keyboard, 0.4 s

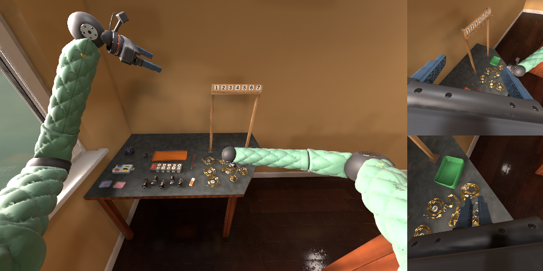R 252 651 641, 53 74 42, 57 5 -82, 12. L -208 58 638, 68 45 58, 48 34 -81, 110. Camera 819, 0 55 83, 100 0 0

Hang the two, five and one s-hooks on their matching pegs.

R> a20 r91 s3 i4 q8 l1 x12 L> d1
